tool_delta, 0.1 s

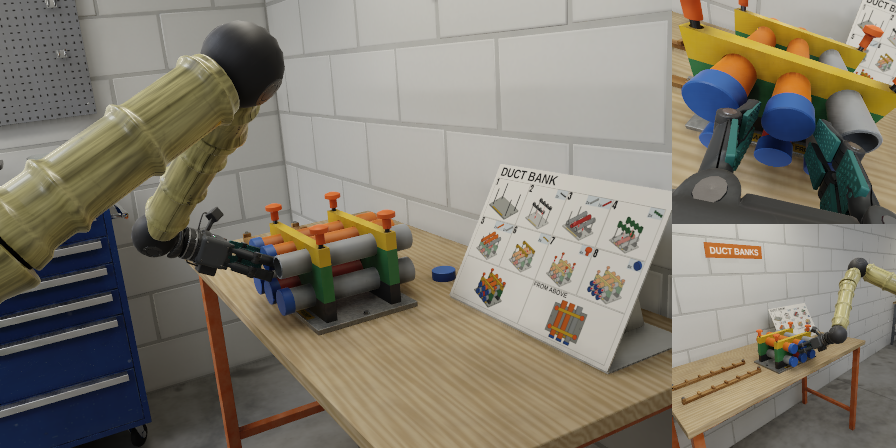R -198 406 1278, 80 47 38, 43 1 -90, 63. Base. Camera 526, -3 25 97, 99 10 0

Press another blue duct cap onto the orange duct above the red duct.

R499500499 B500500500
